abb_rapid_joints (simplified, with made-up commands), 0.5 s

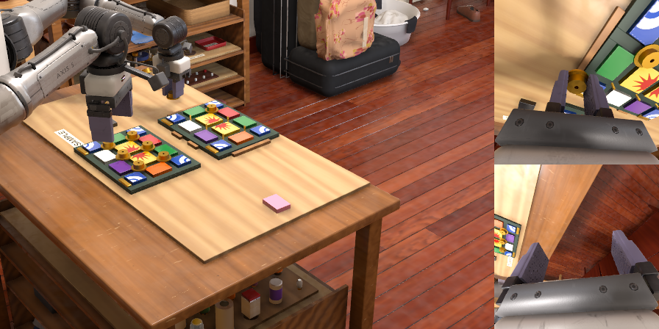R joints 114 45 -87 107 112 -103 65, 460 -203 358, 0 0 -100, 0 -100 0, 94. L joints 101 95 -113 112 85 -80 86, 352 543 81, 0 0 -100, 93 -38 -1, 26. Torso joints 229. Base. Camera 941 -1415 991, -17 85 -49, 98 19 -1
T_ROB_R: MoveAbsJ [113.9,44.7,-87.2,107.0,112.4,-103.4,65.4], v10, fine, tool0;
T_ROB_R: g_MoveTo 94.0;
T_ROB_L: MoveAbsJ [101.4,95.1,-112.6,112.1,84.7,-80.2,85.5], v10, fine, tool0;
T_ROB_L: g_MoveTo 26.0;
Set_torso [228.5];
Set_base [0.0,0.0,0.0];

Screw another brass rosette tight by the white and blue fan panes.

T_ROB_R: MoveAbsJ [113.9,44.7,-87.2,107.1,112.5,-103.3,65.5], v10, fine, tool0;
T_ROB_L: MoveAbsJ [97.3,83.7,-110.7,109.8,86.3,-76.9,139.4], v200, fine, tool0;
T_ROB_L: g_MoveTo 16.6;
Set_base [0.1,-0.1,0.0];
